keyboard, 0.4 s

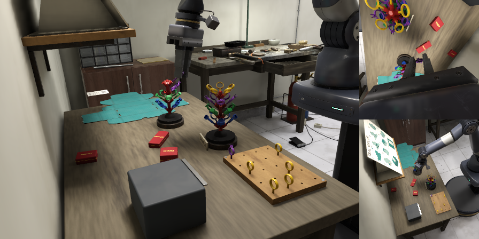R -4 152 737, -18 98 -7, -50 -15 -85, 21. Base. Camera 1151, -2 36 93, 100 6 0

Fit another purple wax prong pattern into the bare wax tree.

> a40 f16 w44 k4 e46 l7 x1
